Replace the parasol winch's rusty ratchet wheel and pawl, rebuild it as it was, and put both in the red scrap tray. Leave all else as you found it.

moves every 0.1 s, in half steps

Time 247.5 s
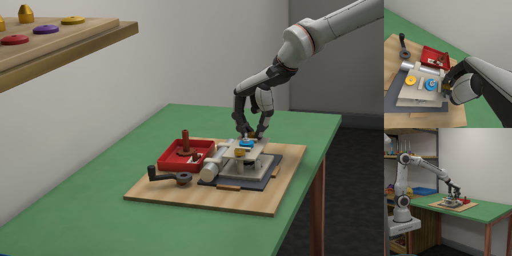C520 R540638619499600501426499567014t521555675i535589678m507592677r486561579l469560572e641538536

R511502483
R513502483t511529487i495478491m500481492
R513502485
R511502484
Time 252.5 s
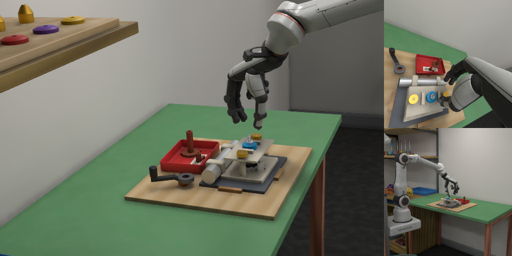C520 R533626611500600502443499582049t521531677i534601678m509602678r486557593l470556584e641537534

R415528454502502499500
R417536455504502501500
R419540455504502501500
R419542455502502501500
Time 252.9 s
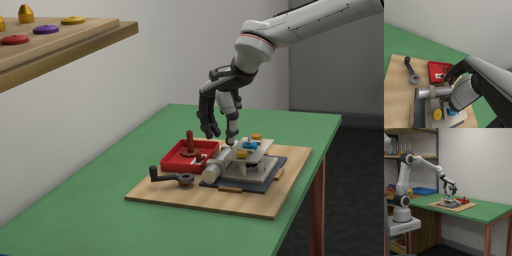C520 R516632603502600504445498583049t521531676i534602678m509602678r486557593l470556584e628540539

R421542456502502501500
R424542459
R437538465502500501500
R450534471
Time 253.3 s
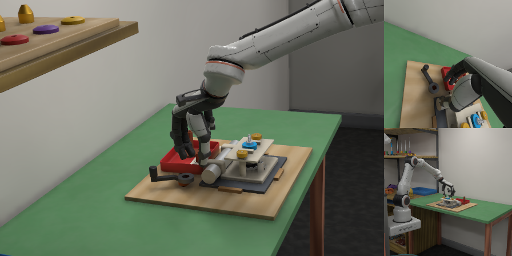C520 R497643593503600506446497584049t521531676i534602678m509602678r486557593l470556584e612545540

R468526482501502502500
R484518491
R495508496
hold
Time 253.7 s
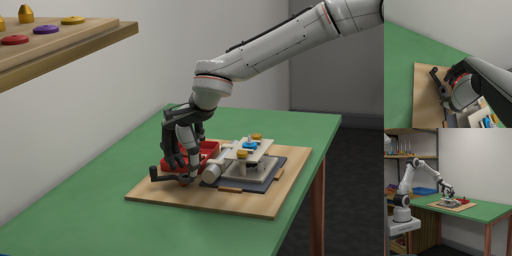C520 R492647590503600506447496584049t521531676i534602678m509602678r486557593l470556584e607547540

R504500501
hold
hold
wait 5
R502496501
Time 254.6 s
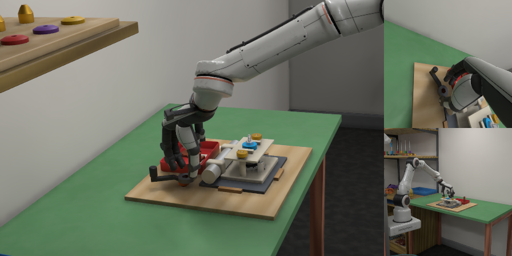C520 R492647590502600506447496584049t521531676i534602678m509602678r486557593l470556584e607547540

hold
R504496501
hold
hold
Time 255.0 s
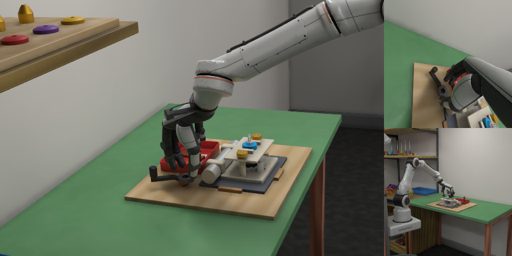C520 R492647590502600506447496584049t521531676i534602678m509602678r486557593l470556584e607547540

R503514503
R503528505
R503528505
R503516503
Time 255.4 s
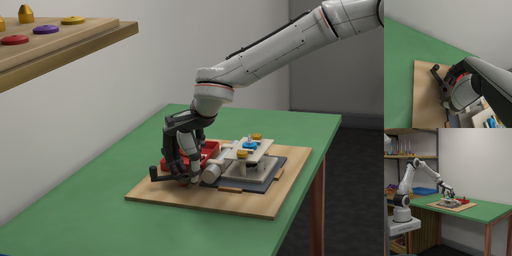C520 R492652591502600506446496584049t521531676i534602678m509602678r486557593l470556584e605548541

R504508501
R502502499
hold
hold
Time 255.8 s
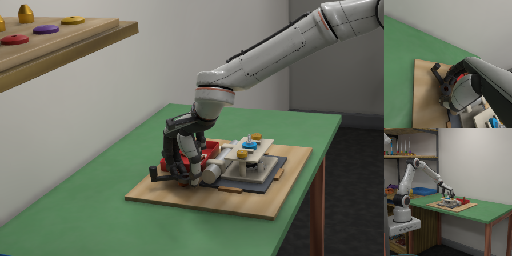C520 R492653591502600506446496584049t521531676i534602678m509602678r486557593l470556584e605548541

Rt500503500i500498500m500497500
Rt500505500i500496500m500495500
Rt500505500i500496500m500495500
Rt500504500i500496500m500495500
Rt500504500i500496500m500495500
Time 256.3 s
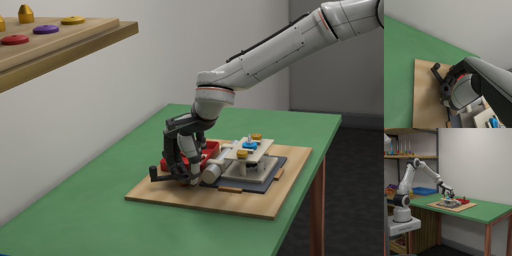C520 R492653591502600506446496584039t522536677i534597678m509596678r486557593l470556584e605548541

Rt500504500i500496500m500495500
Rt500499500i500496500m500499500
Ri500496500
Rt500502499i499500500m500498499
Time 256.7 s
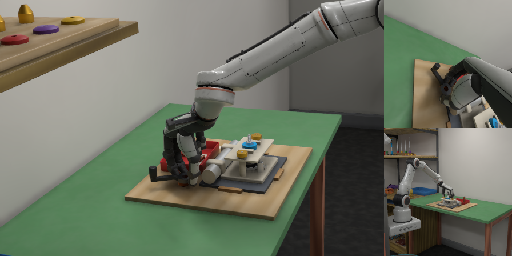C520 R492653591502600506446496584035t522536677i534593678m509593678r486557593l470556584e605548541

Rt500508499i499500500m500496499r500500499l500500499
Rt501512498i500498499m500495498r500500496l501500496
Rt501512498i500496499m500494498
R502494501i500495499r500500496l501501496
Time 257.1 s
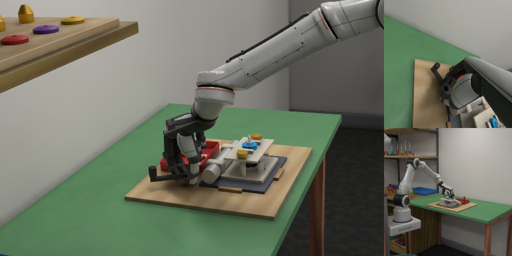C520 R492653591502600506446496584032t522539676i534593678m509593678r486557590l470556581e605548541

R502484501r500500496l501501496
R506468502m500493498r500501496
R519444506t500511497i499495498r500501496l500501497
R538424513t501512497i499494498r500501496l500501497
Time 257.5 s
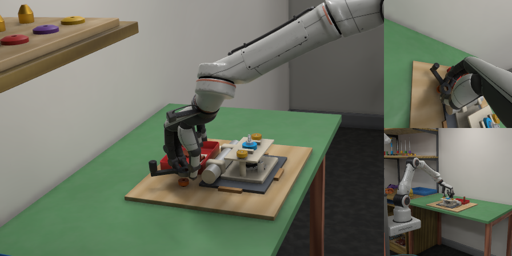C520 R494647591502600506447496584032t522539677i534593678m509592678r486557585l470557577e608546540

R563424521t501514497r499501496l500501497
R582436526t501515497i499493499m500493498r499501497l500501497
R591452531m500493497r499502498
R597462533r500502498l500501498
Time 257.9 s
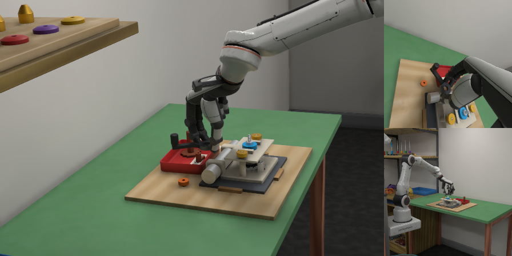C520 R510633596501600507446495584031t521540677i534593678m509592678r486559581l469559573e626540538

R599470533
R599476531r500502499
R582492526
R561508520501498498500
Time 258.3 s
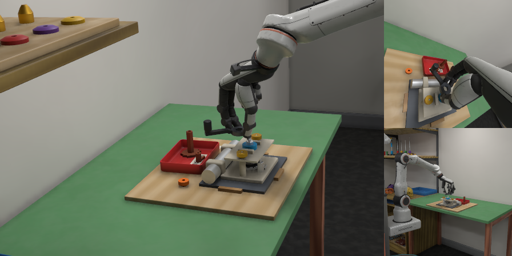C520 R530628603501600506446495584031t521540677i534593678m509592678r486561580l469560572e642537533

R534520512
R513524506
R502516501
hold
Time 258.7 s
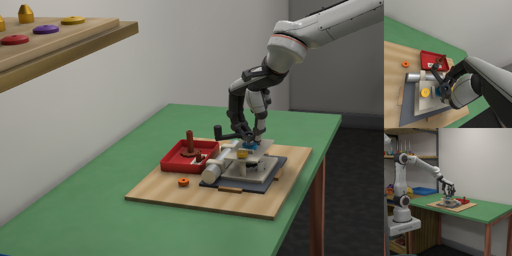C520 R535633604502600506446496584031t521540677i534593678m509592678r486561580l469560572e644537533

hold
hold
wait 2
R500500500
hold
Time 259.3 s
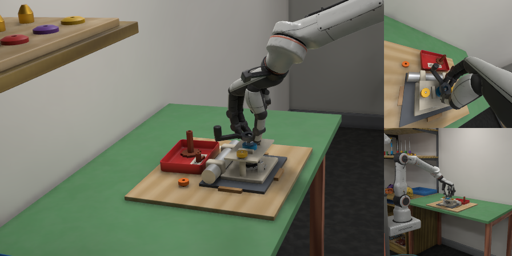C520 R535633604502600507446496584031t521540677i534593678m509592678r486561580l469560572e644537533

hold
Rt502514496i498493498
hold
hold
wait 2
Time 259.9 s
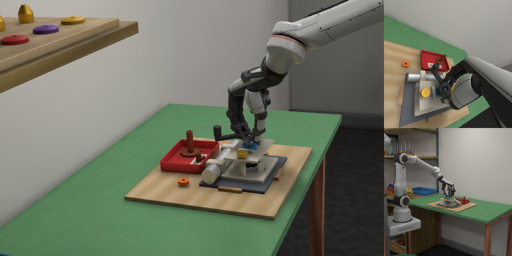C520 R535633604502600507446496584031t522540676i533593678m509591678r486561580l469560572e643537533

hold
R502498499499506502500
R503500497498510501500
R503502497498510501500
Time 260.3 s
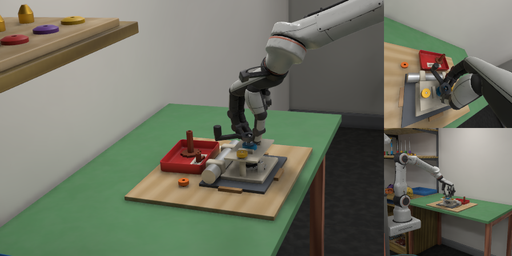C520 R535633604502600505450496586031t522540676i533593678m509591678r486561580l469560572e643537533

R502502499499510502500
R502502499500506500500
R502504499
R500506500
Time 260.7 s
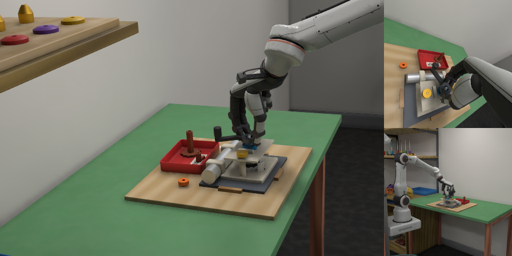C520 R535634604502600505453496588031t522540676i533593678m509591678r486561580l469560572e643537533

R502506501
R502506501
hold
hold
hold
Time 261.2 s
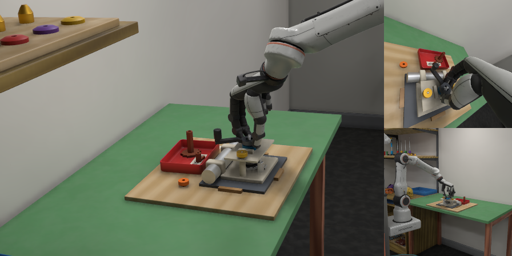C520 R535636604502600505453496588031t522540676i533593678m509591678r486561580l469560572e642537533

R502502499
R502504499
hold
hold
R502502501t501507499i500496499m500497500
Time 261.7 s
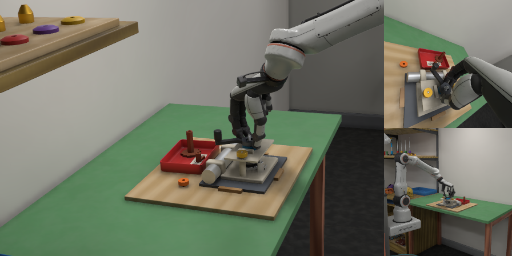C520 R535636604502600505453496588031t522539676i533592678m509591677r486561580l469560572e642537533

Rt500501500i500500501m500499500
Rt500499500i500501500m500501500
Rt500499500i500502500m500502500
Rt500499499i500503499m500503500
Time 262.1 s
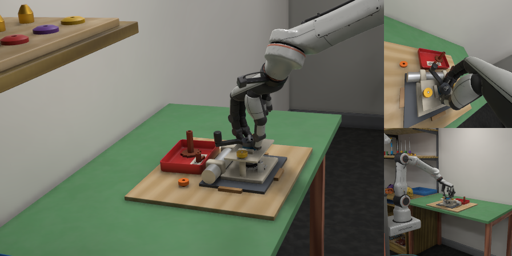C520 R535636604502600505453496588035t521537677i534594678m509592677r486561580l469560572e642537533

Rt500498500i500503500m500504501
Rt500494500i500507500m500511501r500497504l501498504
Rt500495500m500512501r500495505l500498504
R500500500m500512501r500498508l501497508
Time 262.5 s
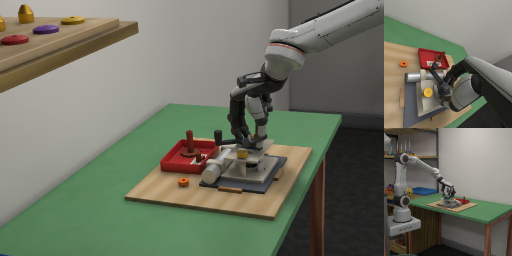C520 R535636604502600505453496588048t521532676i534601678m509601677r486557584l469557576e642537533

Rt500499500m500508501r500499505l500499505
R500494500r500499505
R502482501m500503501r500500503l500500502
R502476501m500498501r500500503l501500502
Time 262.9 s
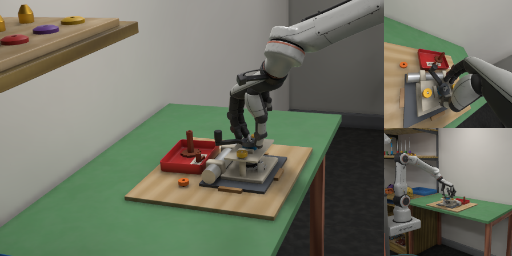C520 R535635604502600505453496588052t521531676i534602678m509607678r486556590l469556581e642537533

R502476501m500495500r500500503l501500502
R500484500r500500503l501500502
R500492500
Rl500499502
hold
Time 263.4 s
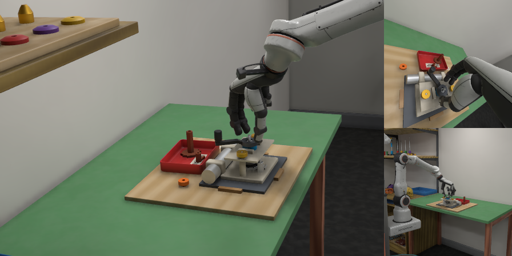C520 R535632604502600505453496588050t521531677i534602678m509602678r486557594l470556584e643537533

R502498501
R500488500t500505500i500494500m500495500
R496470499
R478454491498500501500i500494500m500495500
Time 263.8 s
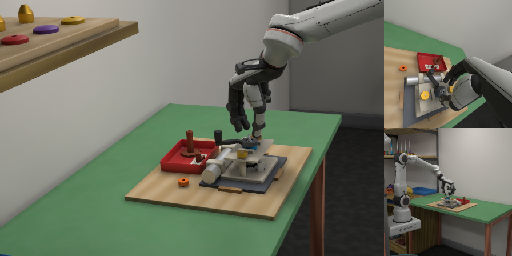C520 R534627603501600505453496588040t521535677i534596678m509598678r486557594l469555585e644537533

R451448483t500504500i500497500m500495500
R428460477498500499500t500499500i500499500m500499500
R412480472498500499500t500504499i500497499m500498499r500501498l501500499
R405500470498500501500t500501500i500499500m500499500r500501500l501500500
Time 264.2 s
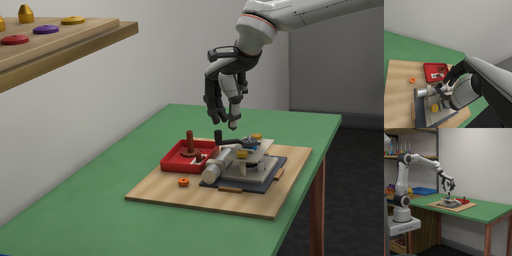C520 R517621598502600503453498588035t521538676i534593678m509595677r486557593l470555584e634538536

R407514470i500499500m500499500
R412528472498500501500t500504500i500498500m500498500r500500498l500500498
R422544475497502503500t500501500i500501500m500499500r500500501l500500501
R433562478i500501500l500500501
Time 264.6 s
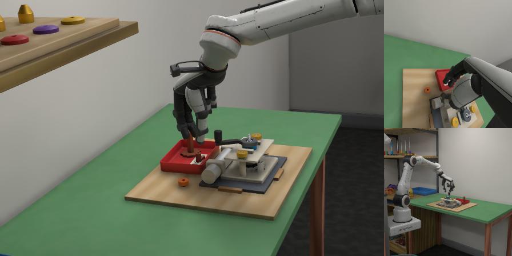C520 R498628592501600502454499589032t522540676i534593678m509593678r486557593l470555584e617543539

R451576483499500504500m500501500
R469578491
R485570495499500504500
R494556498
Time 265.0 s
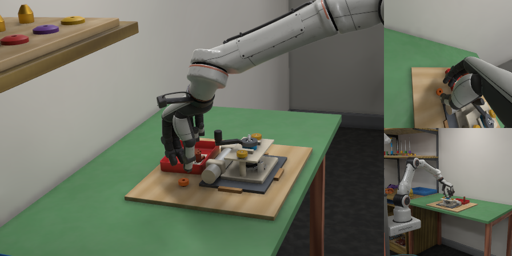C520 R491645590501600501454500589033t521539676i534593678m509594678r486557594l470555585e606547540

R502540501
R504520501499500502500
hold
hold
hold
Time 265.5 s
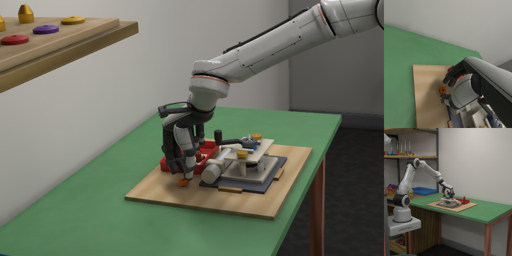C520 R491649590500600500454500589033t521539676i534593678m509594678r486557594l470555585e605548541

hold
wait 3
R501516502
R501532504
R503532503
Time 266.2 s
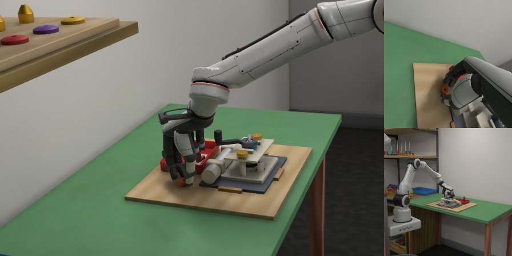C520 R491654590500600500454500589033t521539676i534593678m509594678r486557594l470555585e603549541

R504518501
R502508501
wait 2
Rt500502500i500498500m500498500
Rt500504500i500495500m500496500
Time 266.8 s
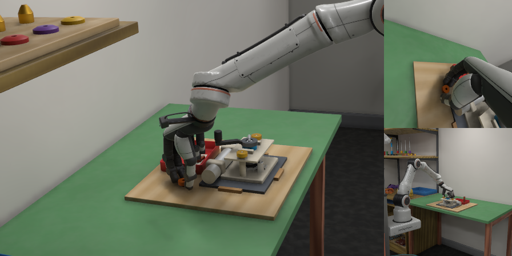C520 R491655590500600500454500589032t521539676i534593678m509593678r486557594l470555585e603549542

Rm500496500
R504502501500500500500t500505500i500495500m500496500
Rt501505500i500495500m500496500
Rt501506500i500495500m500496500
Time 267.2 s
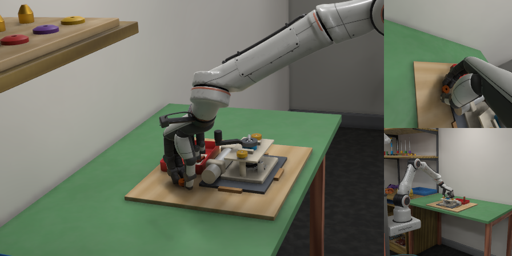C520 R491655590500600500454500589024t521541677i534585678m509587678r486557594l470555585e603549542

Rt500507499i500495500m500496500
Rt500508499i500495500m500496500
Rt500504499i500499500m500496500
Ri500499500m501500500
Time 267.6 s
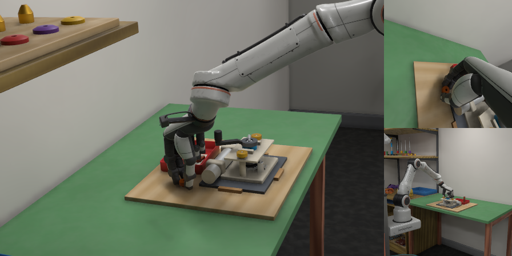C520 R491655590500600500454500589021t521541678i534582678m509583678r486557594l470555585e603549542

Rt501508498i499497499m500499499r500500499l500500499
Rt501513497i499495498m500498498r500500496l500500496
R502500501t501515497i499494498m499496498l501501496
R504490501t501514497r500500496l501501496
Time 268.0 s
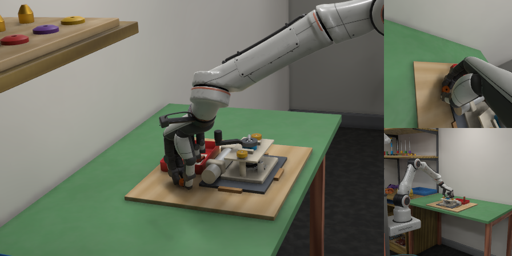C520 R491655590500600500454500589017t521544677i534581678m509584677r486557590l470556581e603549542

R504472501r499500496l501501496
R506438502t501510497m500495498r499500496
R510412503r500501496l500501497
R521400506r500501496l500501497
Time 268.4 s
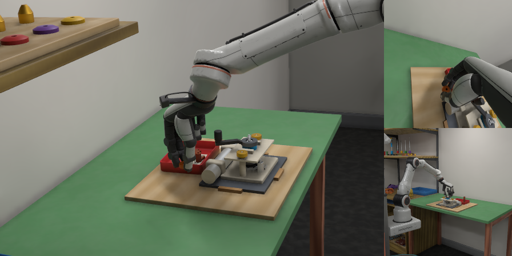C520 R492644591500600500454499589017t521545677i534582678m508584677r486557586l470557577e607547541

R535400510
R554408516r500501496l500501497
R573424521498498499500
R588450526
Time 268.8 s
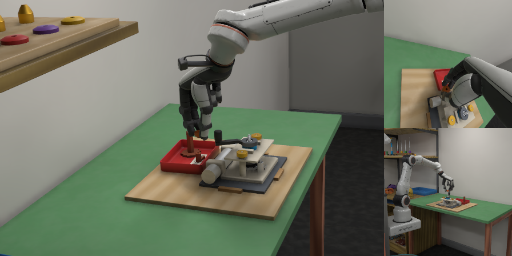C520 R505623594499600500454500589017t522545677i534582678m509584677r486559581l469559573e621541539

R599470531t500510498r499502498l500501499
R604490530
R602502530
R588514526
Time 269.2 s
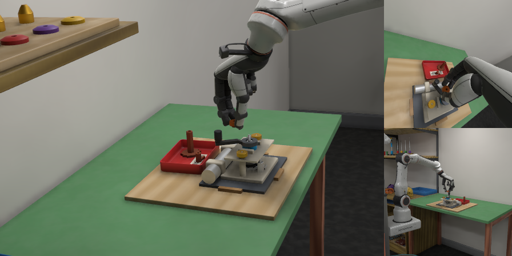C520 R527622601499600500453500588017t521544677i534581678m509584677r486560580l469560573e639538535

R567522520
R540526512
R515524505
R504516501
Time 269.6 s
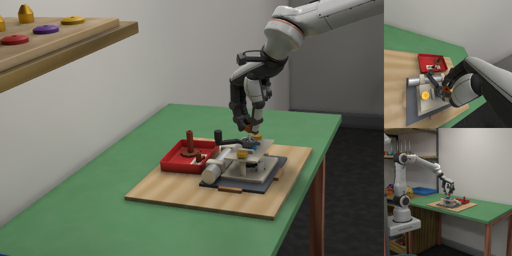C520 R534627603500600500453500588017t521544677i534581678m509584677r486560580l469560573e645537532

hold
hold
hold
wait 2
R498500501
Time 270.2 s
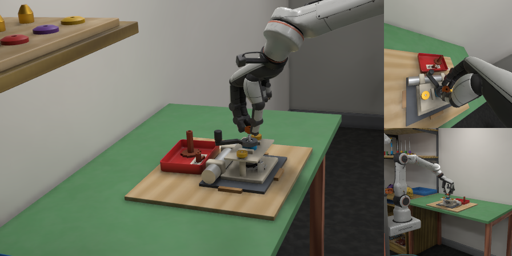C520 R534627603500600500454500589017t521544677i534581678m509584677r486560580l469560573e644537532

hold
R499502502
R500504500
R502506501
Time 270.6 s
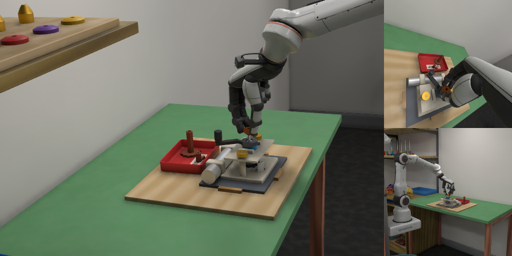C520 R534628603500600500454500589017t521544677i534581678m509584677r486560580l469560573e643537533

R502506501
hold
R502502501
hold
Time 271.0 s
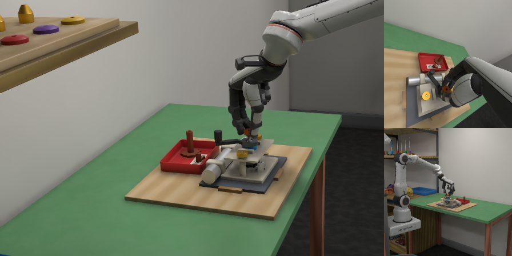C520 R534629603500600500454500589017t521544677i534581678m509584677r486560580l469560573e643537533

hold
hold
R500504500
R501510498
R502508499
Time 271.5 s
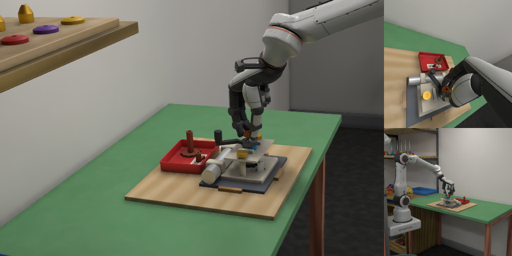C520 R534631603500600500453500589017t521544677i534582678m509584678r486560580l469560573e643537533

hold
hold
Rt500508498i499495499m500496499r500501499
Rt500503499i500498499m500499499
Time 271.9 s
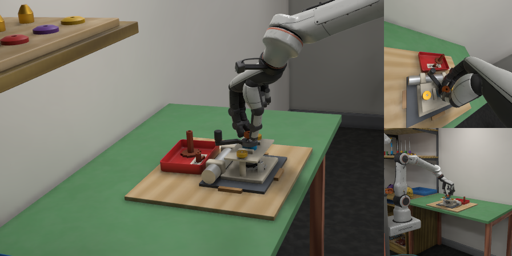C520 R534631603500600500453500589018t521544677i534582678m509585678r486561579l469560573e643537533

Rt500499500i500501500m500501500r500499500
Rt500499500m500501500r500499500
Rt500498500i500502500m500502500
Rt500498500i500503500m500502500
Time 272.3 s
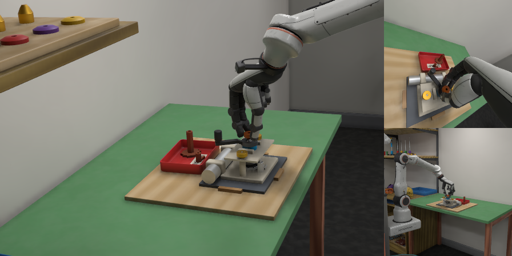C520 R534631603500600500454500589021t521542677i535583678m509586678r486560580l469560573e643537533

Rt500495500i500508500m500506500r500500502l500499502
Ri499510500m500507500r500499502l500500504
Rt501498500i499507500m500505500r500498508l500499505
Rr500499506l502497508
